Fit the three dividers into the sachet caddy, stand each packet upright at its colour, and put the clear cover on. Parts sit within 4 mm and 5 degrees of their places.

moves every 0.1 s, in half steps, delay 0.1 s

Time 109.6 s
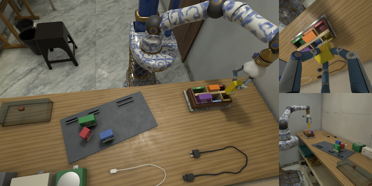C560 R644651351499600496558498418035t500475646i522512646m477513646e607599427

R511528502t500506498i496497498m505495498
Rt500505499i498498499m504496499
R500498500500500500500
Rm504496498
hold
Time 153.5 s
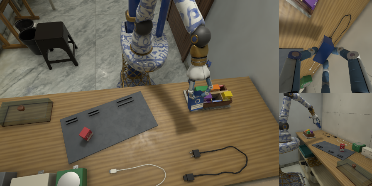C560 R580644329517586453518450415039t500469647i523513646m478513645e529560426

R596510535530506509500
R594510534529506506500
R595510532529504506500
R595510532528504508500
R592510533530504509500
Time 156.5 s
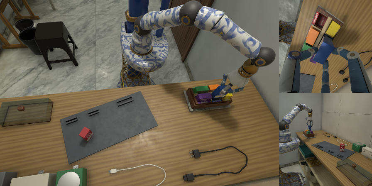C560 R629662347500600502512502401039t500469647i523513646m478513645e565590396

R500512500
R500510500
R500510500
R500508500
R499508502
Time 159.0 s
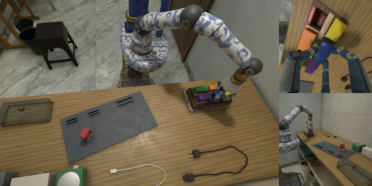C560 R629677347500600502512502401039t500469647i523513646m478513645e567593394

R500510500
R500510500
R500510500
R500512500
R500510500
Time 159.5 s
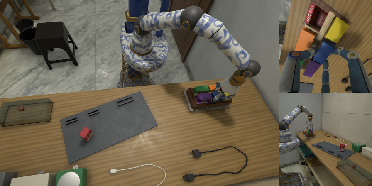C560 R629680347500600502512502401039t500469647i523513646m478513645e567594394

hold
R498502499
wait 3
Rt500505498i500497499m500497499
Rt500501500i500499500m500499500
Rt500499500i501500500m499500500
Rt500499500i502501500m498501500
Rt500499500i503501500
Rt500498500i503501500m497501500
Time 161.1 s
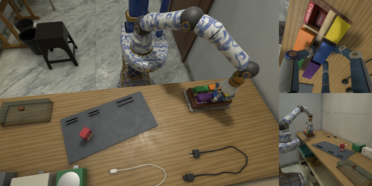C560 R628681347500600502512502401052t500463647i529516646m473516646e567594393

R499470502t500501500
R499450502m499501500
R497438498498502499500m498501500
R484434495497502498500
R462438489490504497500
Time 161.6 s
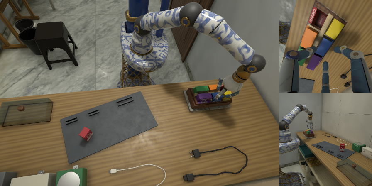C560 R627669346501600500511500401054t500465647i530517646m470518646e564589396

R439446484484508495500
R417456478478510494500
R406466474475510492500
R403470472475512492500
R403470472475512492500
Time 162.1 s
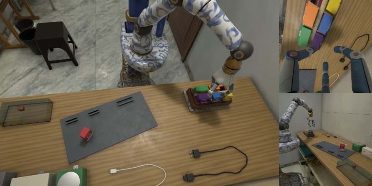C560 R606658340507598480502480402054t500465647i530517646m470518646e548572407

R401470470475512492500
R400470472474512489500
R402470473474512489500
R403470472474510489500
R403470472477510488500
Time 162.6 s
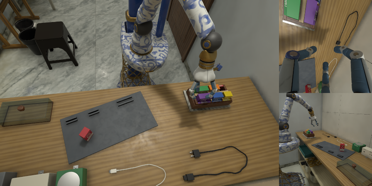C560 R583650333512590459490460409054t500465647i530517646m470518646e535563420

R403472472477510488500
R407474472477510488500
R417476475478510489500
R437480481484506492500
R460488490489504496500
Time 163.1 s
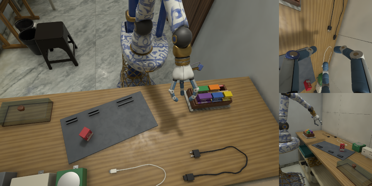C560 R558643325518578440478443421054t500465647i530517646m470518646e524558433

R480494495
hold
hold
hold
hold
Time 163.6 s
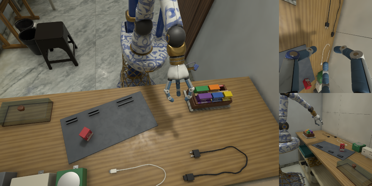C560 R556642324518576438476442422054t500465647i530517646m470518646e524558434

hold
R503502499
hold
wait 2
B500498500
B500490500
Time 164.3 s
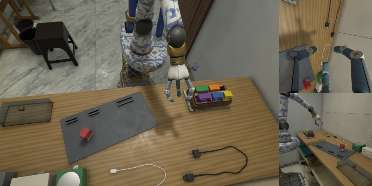C560 R556642324518576438476442422054t500465647i530517646m470518646e524558433

R500500500501500498500 B500477500
B500464500
B500454500
B501450500
B501450499
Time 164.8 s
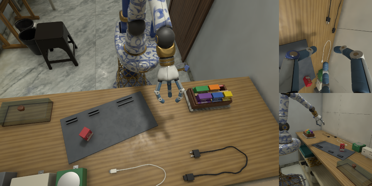C560 R543642322518576438476442422054t500465647i530517646m470518646e510558431

B500454499
B500462500
B500473500
B500487500
R502500501
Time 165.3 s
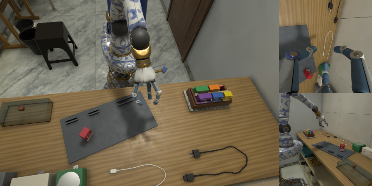C560 R521642319518576438476442422054t500465647i530517646m470518646e489558429

hold
hold
hold
hold
R476506493507502500500t500499500i501501500m499500500
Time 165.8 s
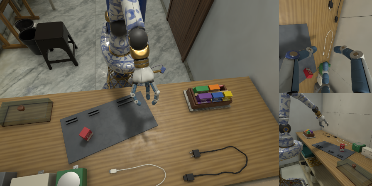C560 R520642319518576438476442422054t500465647i530517646m470518646e488558429

R452514483513504501500
R428522475521506501500
R415526470525508501500
R407528468527510502500
R406528467526510504500
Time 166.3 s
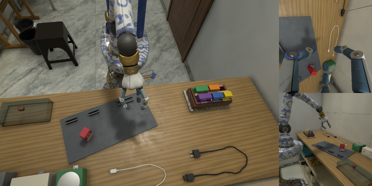C560 R504647314515586450472456415056t500464647i531518646m469518646e486561418

R405528468526510504500
R405528468526510504500
R406528467526510504500
R407528468526512504500
R407530468525512506500
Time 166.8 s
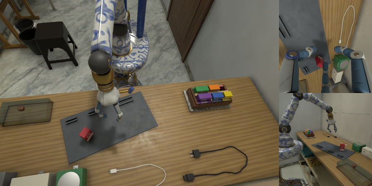C560 R479655307509595471465476409056t500464647i531518646m469518646e482569399

R406530467525510506500
R407530468525510506500
R407532468524512507500
R422538471519510507500
R436548478516508505500
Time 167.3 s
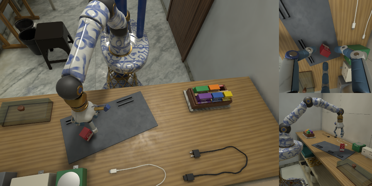C560 R454664299502600493456495410056t500464647i531518646m469518646e474586378

R459552487510504503500
R481548493505502503500
R495528497
hold
hold
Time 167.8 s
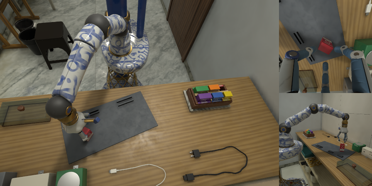C560 R447674297500600501454501411056t500464647i531518646m469518646e471594372

hold
hold
R499516502
R498534503499500502500
R498540503
R501536503
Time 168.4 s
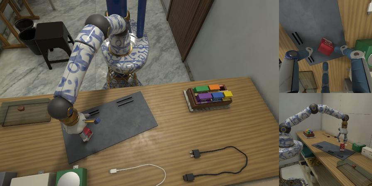C560 R446678297500600500454500411056t500464647i531518646m469518646e471594372

R500534500
R501528498
R500516500
hold
hold
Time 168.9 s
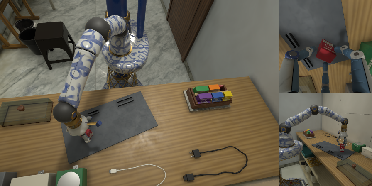C560 R446685297499600500454500411056t500464647i531518646m469518646e471597371

R500500500t500503500i498499500m502499500
Rt500505500i496498500m504498500
Rt500505500m504498500
Rt500505500i497498500m504498500
Rt500505500i497498500m504498500
Rt500505500i497498500m504498500
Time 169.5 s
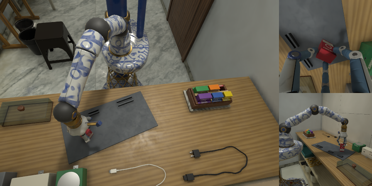C560 R446686297499600500454499411045t500470647i527516646m473515646e471597371

Rt500505500i497498500m504498500
Rt500505500i497498500m504498500
Rt500505500i497498500m504498500
Rt500502499i498499499m502499499
Rt500504498i494497498m506496497
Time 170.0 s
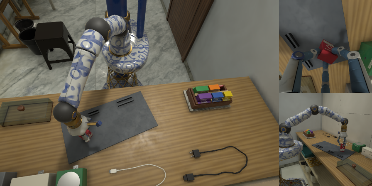C560 R446686297499600500454499411036t500476647i524514647m477513647e471597371

Rt500506497i491495496m508495496
hold
Ri492496497m507497497
Rt500505498
hold
Ri493496498
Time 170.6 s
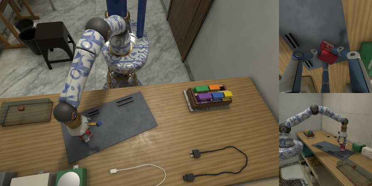C560 R446686297499600500454499411033t500477646i523513646m478512646e471597371

R500494500
R500476500
R500454500
R500440500
R500434500
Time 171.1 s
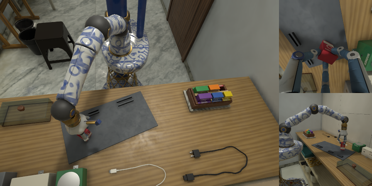C560 R446679297499600500454499411034t500477646i523513646m478512646e471595372

R499432502
R499432502
R502434501
R506434501500502500500
R523436509495504497500
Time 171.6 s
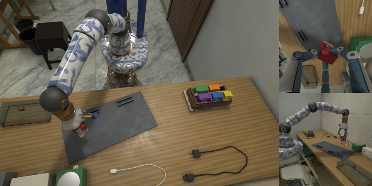C560 R447662297499600500454499411034t500477646i523513646m478512646e471591375

R542442519491508495500
R569458530485512493500
R585476537482514491500i492496497m507498498
R595484543478516489500
R598484543479516488500
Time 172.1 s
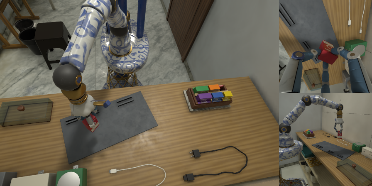C560 R465650305505599485444490418034t500477646i523513646m479513646e480573392

R596486542480516486500
R597488540480516486500
R595488541480516486500
R595486541480516486500
R595486541482514484500
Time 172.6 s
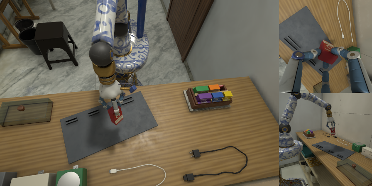C560 R488647313512594467432483429034t500478646i523513646m479513646e485563409

R596488542482514484500
R596488542482514484500t500504499i491497497m508497498
R595488541483514482500
R591488539483514482500
R583490536484512484500
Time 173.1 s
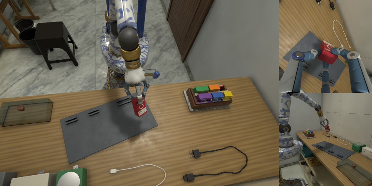C560 R514644323519584449421483442034t500478646i523514646m478513646e487559427

R567490529487508487500
R547494519492506490500
R524496510
hold
hold
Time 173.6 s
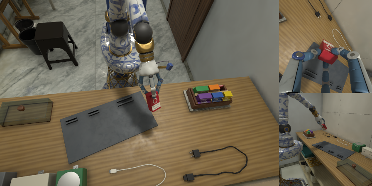C560 R527642329522578441416485448034t500478646i523514646m478513646e487558434

R498500499
hold
hold
hold
R498500499
hold
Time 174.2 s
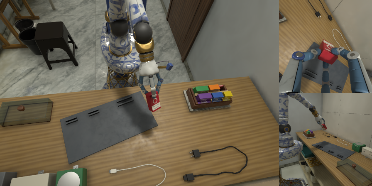C560 R527642329522578441416485448034t500478646i523514646m478513646e487558434

hold
hold
B500503500
B500510500
B500521500
B501531500
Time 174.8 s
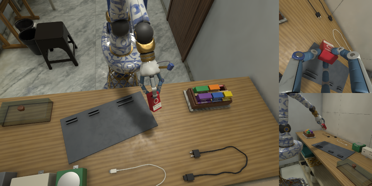C560 R529642329523578441416485448034t500478646i523514646m478513646e489558434

B501539499
B501544499
B500547499
B500545500
B500541500
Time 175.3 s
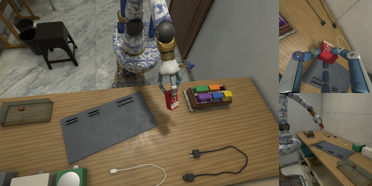C560 R551642331522578441416485448034t500478646i523514646m478513646e509558437

B501534500
B501525500
B500515500
Rt500503499i491496496m509498497
hold
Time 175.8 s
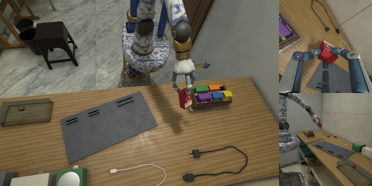C560 R565642333522578441416485448034t500478646i523514646m478513646e525558438

hold
hold
hold
hold
R524502510507504500500
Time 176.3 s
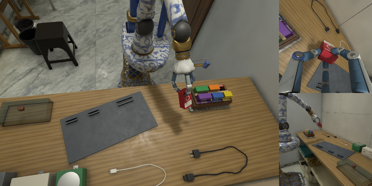C560 R564642333522578441416485448034t500477646i523514646m479513646e525558438

R553504520513508501500
R579506528520510502500
R592508534523512500500
R598510538525514501500
R600508539525516501500
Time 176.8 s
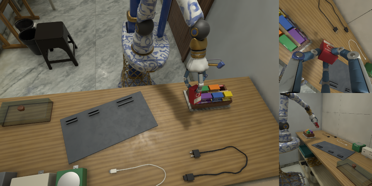C560 R582644339517586452412492454034t500477646i523514646m479513646e529558434

R601508537527516502500
R601510537526516504500
R601510537524516503500m509497497
R600508539523516504500
R600508539523516504500
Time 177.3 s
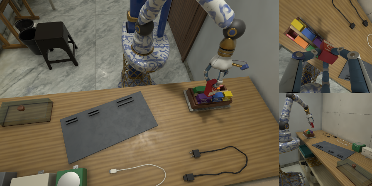C560 R608647350508595471406498467034t500477646i523514646m479513646e542563421

R601510537525516505500
R599510536525516505500
R599510536522516506500
R594516533519516507500
R585526530517514506500
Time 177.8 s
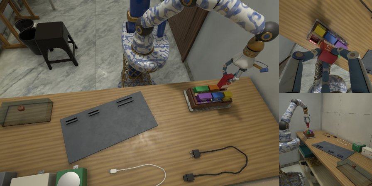C560 R635650360499600491402497481033t500477646i523513646m479513646e564577409

R556538520512508503500
R529544510506504501500
R510526503
R503510499
hold
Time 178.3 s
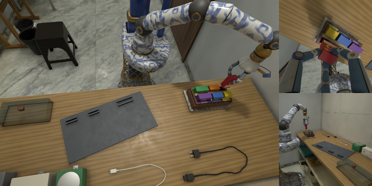C560 R645658364495600499401495487033t500477646i523513646m479513646e577591405

R498498499
hold
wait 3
R501504503
R502508504503500499500
R502508504
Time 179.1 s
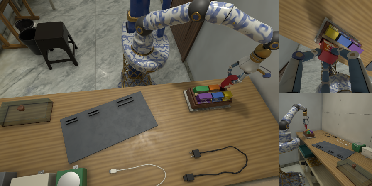C560 R645658364496600498401496487033t500477646i523513646m479513646e577591405

R502508504503500499500
R502510504
R501512503
R500512500
R500510500
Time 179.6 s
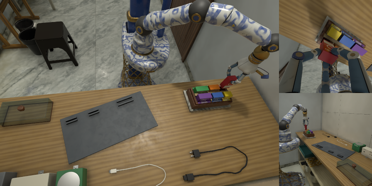C560 R646661365496600500401496486033t500477646i523513646m479513646e577592405

R500510500
R500510500
R500510500
R500510500
R498510499
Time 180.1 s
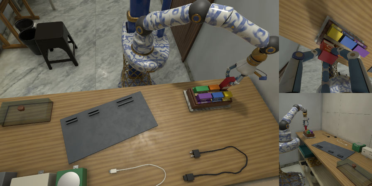C560 R646665365496600500401496486033t500477646i523513646m479513646e578592404

R498508499
R498508499i491497497m509496496
R500508500
R498508499
R498508499
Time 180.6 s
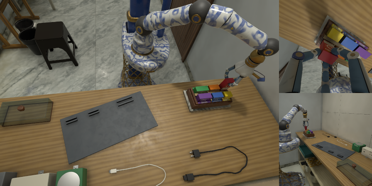C560 R646667365496600500401496486033t500477646i523513646m479513646e578593404

R498508499
R498508499
R498508499
R500508500
R500510500
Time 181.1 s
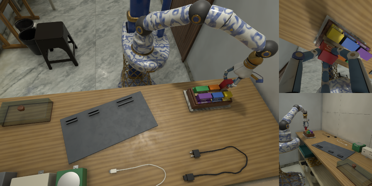C560 R645669365496600500401496486033t500477646i523513646m479513646e578593404

R502510501
R500510500
R500510500
R500512500
R500512500
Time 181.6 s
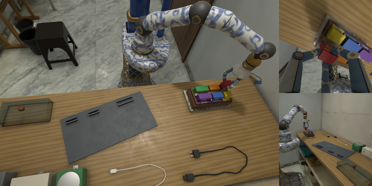C560 R645672365496600500401496486033t500477646i523513646m479513646e578594404

R499510502
R499510502
R500510500
R500512500
R500512500
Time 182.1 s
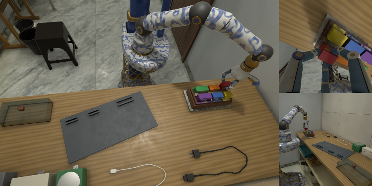C560 R645675365496600500401496486033t500477646i523513646m479513646e578594403

R499510502
R500510500
R500510500t500503499m509498496
R500510500
R500510500
